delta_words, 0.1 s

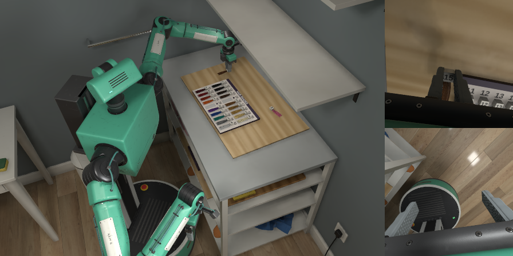R -80 1285 671, 1 100 -1, -29 -1 -96, 110. L 121 1325 1690, 1 100 1, 42 0 -91, 17. Base. Camera 1389, -5 73 68, 100 7 0

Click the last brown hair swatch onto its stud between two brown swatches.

R right 0 tipaway 0 L right 5 up 4 near 61 cw 1 close 17 B500500500
